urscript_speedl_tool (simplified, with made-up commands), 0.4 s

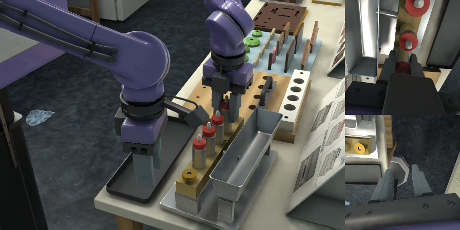R -54 528 604, 0 100 1, -22 1 -98, 37. L 100 591 859, 0 100 0, -89 0 47, 27. Base. Camera 724, -2 57 82, 100 3 0

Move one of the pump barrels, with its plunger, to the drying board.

right: speedl(in_tool([0.000, 0.000, 0.000, 0.00, 0.00, 0.00]), a=5)
right: rq_move(155)
left: speedl(in_tool([-0.102, 0.019, -0.092, -0.01, 0.00, -0.04]), a=5)
left: rq_move(255)
set_base([0.000, 0.000, 0.000])
